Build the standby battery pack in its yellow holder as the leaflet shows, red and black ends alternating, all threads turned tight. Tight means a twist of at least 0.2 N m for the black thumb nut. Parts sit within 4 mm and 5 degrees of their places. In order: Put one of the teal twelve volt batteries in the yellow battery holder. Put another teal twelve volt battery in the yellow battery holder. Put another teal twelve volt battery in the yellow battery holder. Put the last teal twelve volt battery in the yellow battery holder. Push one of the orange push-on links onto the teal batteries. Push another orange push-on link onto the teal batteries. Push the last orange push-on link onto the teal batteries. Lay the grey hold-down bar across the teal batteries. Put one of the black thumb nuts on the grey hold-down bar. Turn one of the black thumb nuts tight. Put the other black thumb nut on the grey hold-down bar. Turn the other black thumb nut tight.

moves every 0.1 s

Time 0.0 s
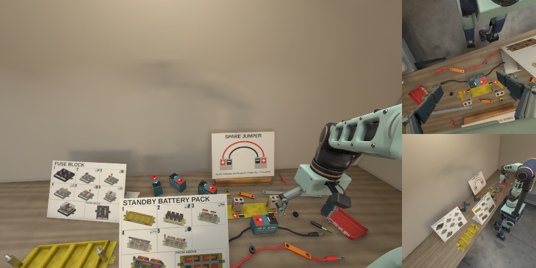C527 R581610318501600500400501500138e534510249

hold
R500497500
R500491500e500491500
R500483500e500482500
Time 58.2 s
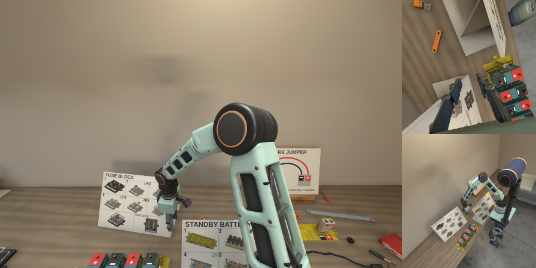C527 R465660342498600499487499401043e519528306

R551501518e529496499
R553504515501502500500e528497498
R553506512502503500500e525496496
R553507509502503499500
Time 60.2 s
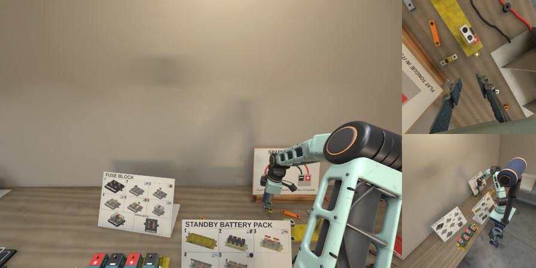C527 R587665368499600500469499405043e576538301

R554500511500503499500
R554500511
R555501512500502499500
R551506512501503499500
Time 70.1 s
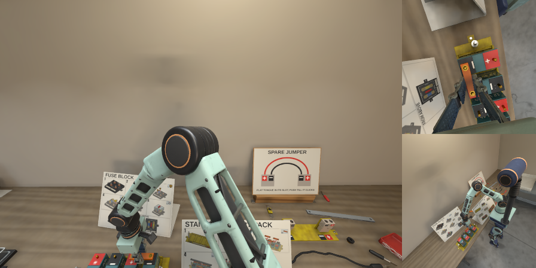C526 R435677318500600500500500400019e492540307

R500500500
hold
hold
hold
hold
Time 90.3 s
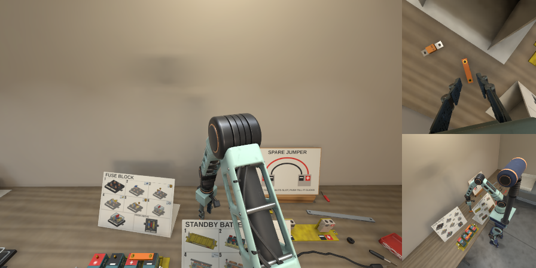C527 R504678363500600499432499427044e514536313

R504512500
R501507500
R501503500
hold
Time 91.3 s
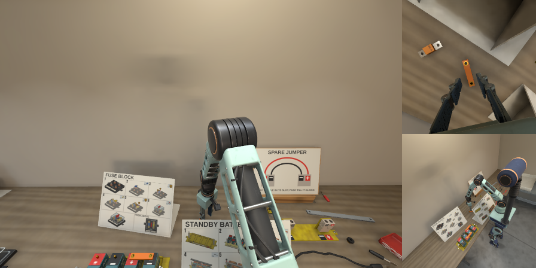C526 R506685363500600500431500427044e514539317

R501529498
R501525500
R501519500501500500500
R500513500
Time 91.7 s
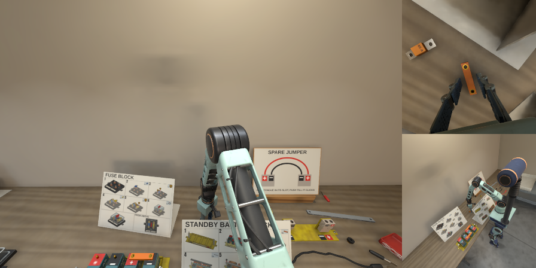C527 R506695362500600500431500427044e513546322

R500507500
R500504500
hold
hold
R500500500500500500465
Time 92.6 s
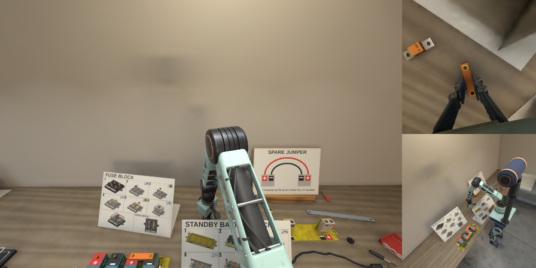C527 R506697362500600500431500427019e513548324

hold
hold
hold
R500487500
R500473500500499500500
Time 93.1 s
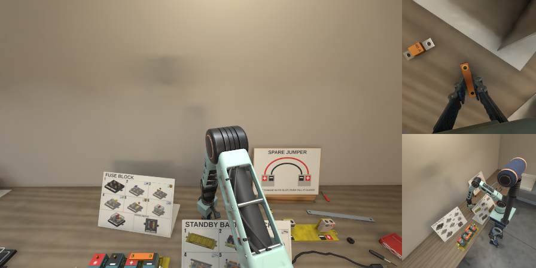C527 R506695362500600500431500427019e513546322

R500460499500498500500
R499453498500497500500
R494450497499496500500
R486453494499495500500
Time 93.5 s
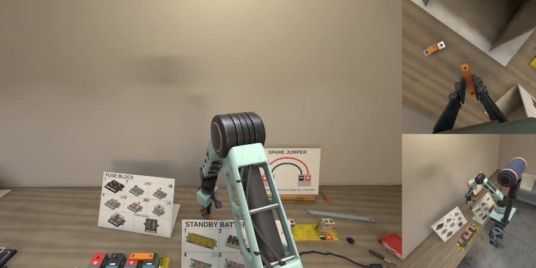C527 R506677362500600501434501425019e516533311

R472465488499493499500
R460478483499491499500
R453491481500491500500
R452498480500491500500
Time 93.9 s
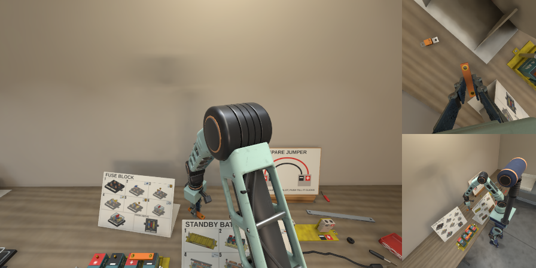C527 R489664355500600501444501417019e511527301

R452500479500491500500
R450500479499491501500
R451500479499491501500e477504492
R452500479500491501500e476505491
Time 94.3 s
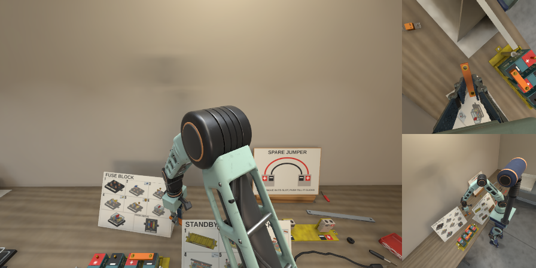C527 R468664346500600500456500410019e501528298

R451500479500491500500e478506492
R451500479500491500500e479507494
R451500479500491501500
R451500479500491501500
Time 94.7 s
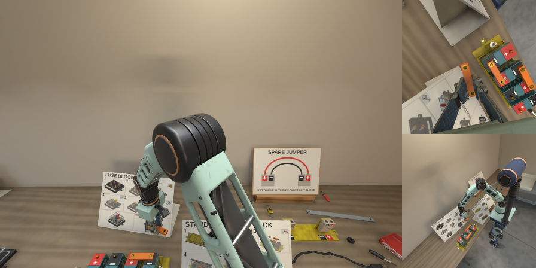C527 R448663338500600500468500405019e491531294

R452500480500491501500
R452500480500491501500
R452500480500491500500
R451500479500491500500
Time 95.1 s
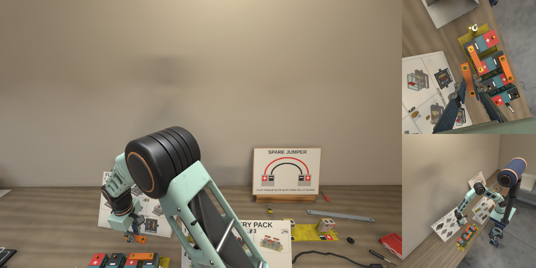C527 R427664329500600500481500402019e481537292

R452500479500491501500
R452501480500491501500
R459506483500492501500
R467511486500493501500
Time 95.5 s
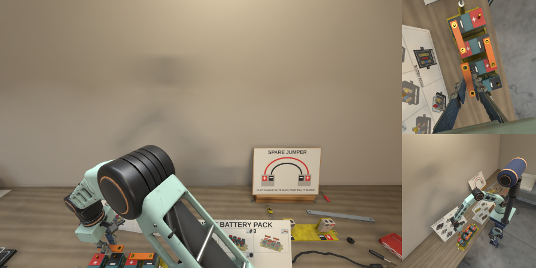C527 R406664320501600500495500400019e470545290

R482513492500496501500
R493512497500498501500
R499508500
R501504501
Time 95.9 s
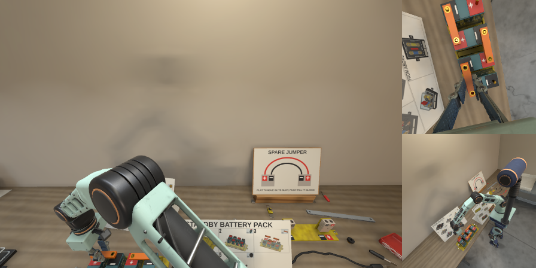C527 R399670317500600500500500400019e467550290

R501502501
hold
hold
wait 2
R500501500
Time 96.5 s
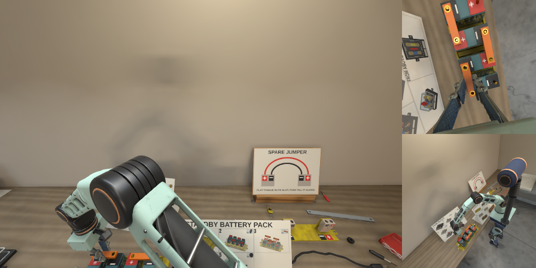C527 R399670317500600500500500400019e467550291

R499502501
R499504502
R499505502
R500505501501499500500
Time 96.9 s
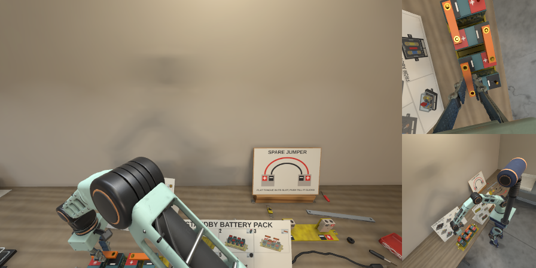C527 R399672318500600500500500400019e466551291

R500505500
R500505500500500500500
R500505500
R500505500
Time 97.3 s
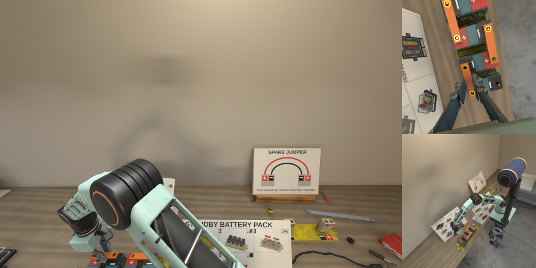C527 R399674318500600500501500400019e465552291

R500505500
R500505500
R500505500
R500505500
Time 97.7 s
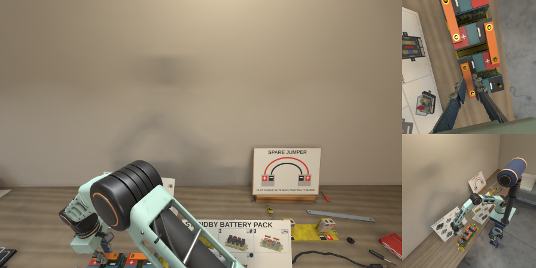C527 R399676318500600500501500400019e464554292

R500505500
R500507500
R499501500
hold
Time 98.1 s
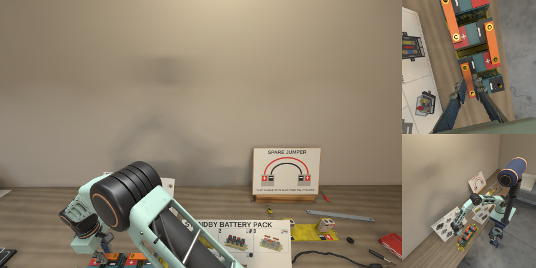C527 R398677318500600500501500400019e464554292

R500501500
hold
hold
hold
R500501500500500500521
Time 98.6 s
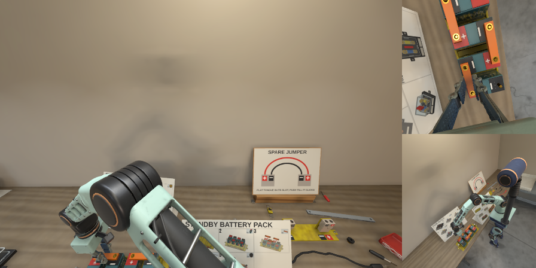C527 R398676318500600500501500400019e464554292

hold
hold
hold
hold
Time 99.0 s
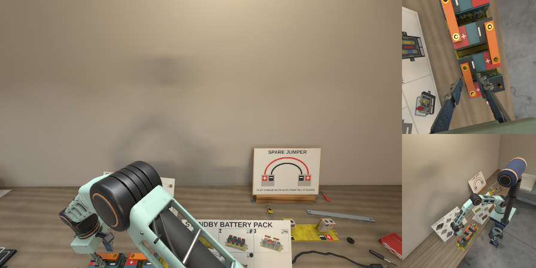C527 R398677318500600500501500400040e464554292

R501492500
R503481501500500500506
R513474505
R526473512500501500500
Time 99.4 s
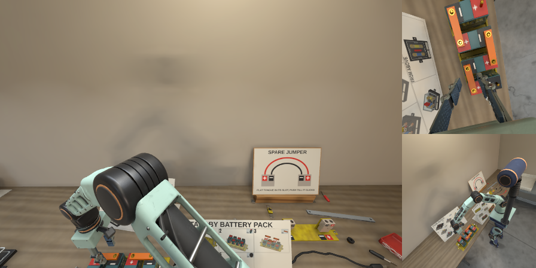C527 R403668320500600501501501400046e468549291

R537480518
R544490521
R547497521500501499500
R546498521
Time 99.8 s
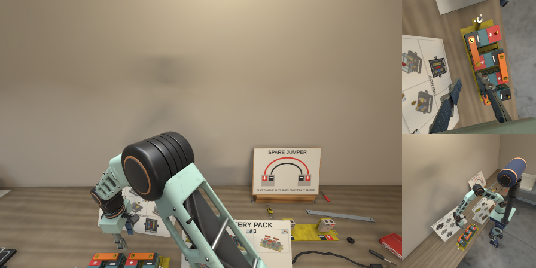C527 R419664327500600501499501400046e480539294

R546498521500501499500
R547498522
R546498522
R545498522500501500500
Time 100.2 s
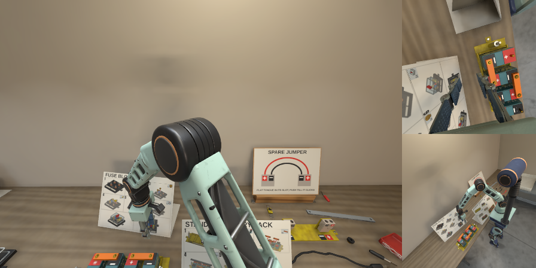C527 R442663338500600501498501400046e491533297

R546498521
R547497521500501499500
R547497522500501499500
R546498522
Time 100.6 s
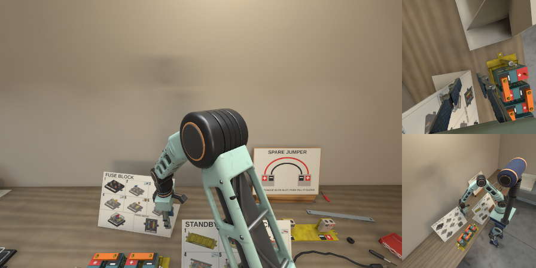C527 R460662347500600501497501400046e502529300

R547498522500501499500
R546498522
R545498521500501500500
R546498522500501500500
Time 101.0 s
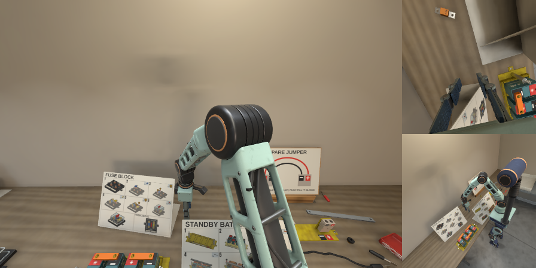C527 R484661357500600500496500400046e513528303

R542497520
R537498517500501499500
R527499513
R518499508
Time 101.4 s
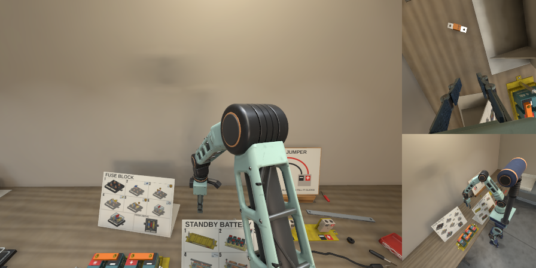C527 R498660364500600500495500400046e520528305

R510499504e500500500
R505500502
hold
R501500501500501500500
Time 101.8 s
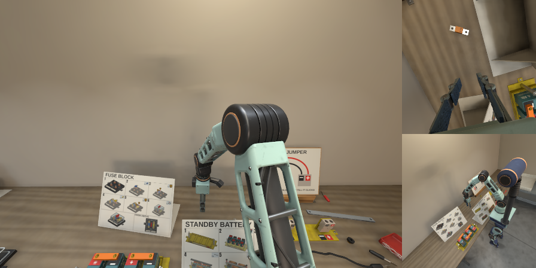C527 R500660365500600500494500400046e521528305

hold
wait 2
B500499500
B500496500
B499493500
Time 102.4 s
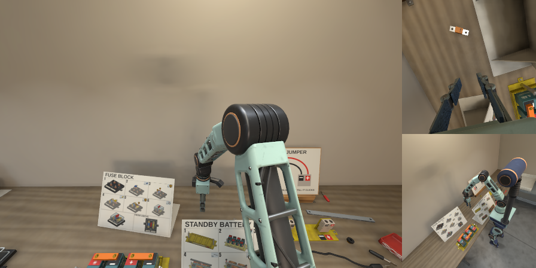C527 R501660365500600500494500400046e521528306

B499489500
B499485501
B499481501
B498478501
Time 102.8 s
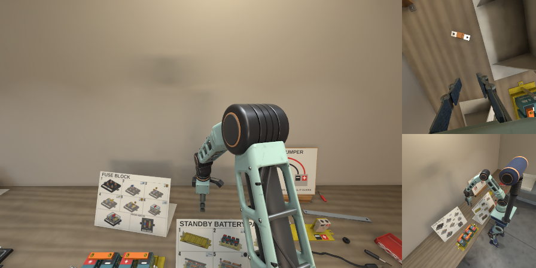C527 R501660365500600500494500400046e522528305

B498475501
B498473501
B498470501
B498468501
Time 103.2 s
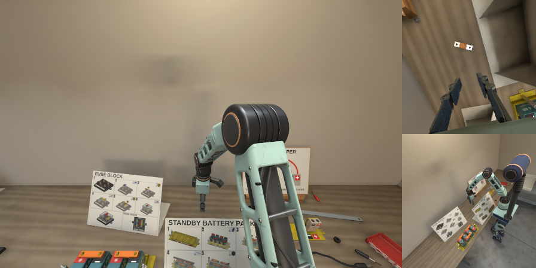C527 R500660365500600500494500400046e521528306

B498466501
B497465501
B497464501
B497463501
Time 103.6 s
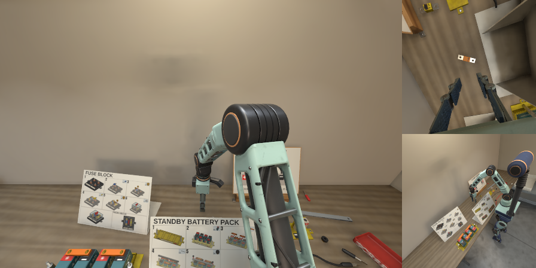C527 R500660365500600500494500400046e521528306

B497462501
B497462501
B498462501
B498463501
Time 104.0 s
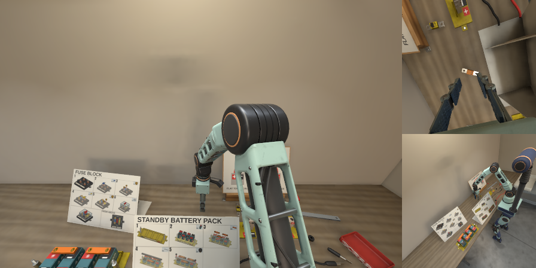C526 R500660365500600500494500400046e521528306

B497464501
B497466501
B498468501
B498469501
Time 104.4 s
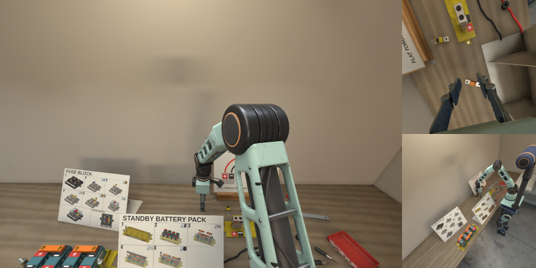C526 R500660365500600500494500400046e521528306

B498471501
B498474501
B498477501
B498480501
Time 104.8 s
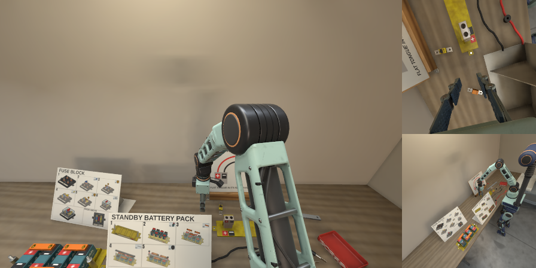C527 R500660365500600500494500400046e522528305

B499483500
B499487500
B499491500
B500495501
